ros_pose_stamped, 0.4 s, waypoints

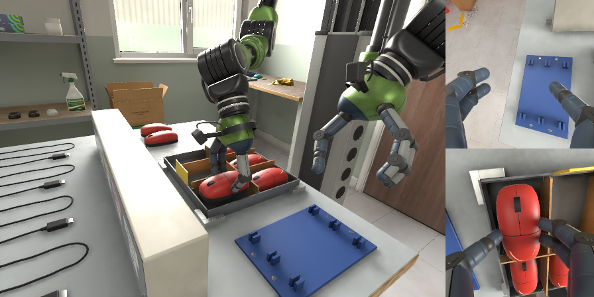R 543 217 60, 0 -13 -99, 0 -99 13, 44, tips 0 -30 144, 12 30 146, -12 32 146. L 470 426 172, 58 30 -76, 10 -95 -30, 79, tips 0 49 146, 12 -48 146, -12 -48 147. Camera 791 585 333, -49 -77 -41, -85 52 4
right_pose: {position: {x: 0.5428, y: 0.2169, z: 0.0601}, orientation: {x: 0.998, y: -0.002, z: 0.000, w: 0.067}}
right_gripper: {position: 0.0439}
right_thumb: {thumb_x: 0.0000, thumb_y: -0.0300, thumb_z: 0.1442}
right_index: {index_x: 0.0115, index_y: 0.0304, index_z: 0.1463}
right_middle: {middle_x: -0.0115, middle_y: 0.0315, middle_z: 0.1461}
left_pose: {position: {x: 0.4704, y: 0.4258, z: 0.1724}, orientation: {x: -0.938, y: 0.001, z: -0.308, w: 0.160}}
left_gripper: {position: 0.0794}
left_thumb: {thumb_x: 0.0000, thumb_y: 0.0488, thumb_z: 0.1455}
left_index: {index_x: 0.0115, index_y: -0.0478, index_z: 0.1465}
left_middle: {middle_x: -0.0115, middle_y: -0.0476, middle_z: 0.1465}

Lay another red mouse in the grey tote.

right_pose: {position: {x: 0.5436, y: 0.2165, z: 0.0425}, orientation: {x: 0.997, y: -0.002, z: 0.002, w: 0.071}}
right_gripper: {position: 0.0291}
right_thumb: {thumb_x: 0.0000, thumb_y: -0.0014, thumb_z: 0.1333}
right_index: {index_x: 0.0115, index_y: 0.0062, index_z: 0.1389}
right_middle: {middle_x: -0.0115, middle_y: 0.0073, middle_z: 0.1395}
left_pose: {position: {x: 0.4703, y: 0.4255, z: 0.1725}, orientation: {x: -0.938, y: 0.001, z: -0.309, w: 0.160}}
left_gripper: {position: 0.0800}
left_thumb: {thumb_x: 0.0000, thumb_y: 0.0491, thumb_z: 0.1455}
left_index: {index_x: 0.0115, index_y: -0.0484, index_z: 0.1465}
left_middle: {middle_x: -0.0115, middle_y: -0.0480, middle_z: 0.1465}
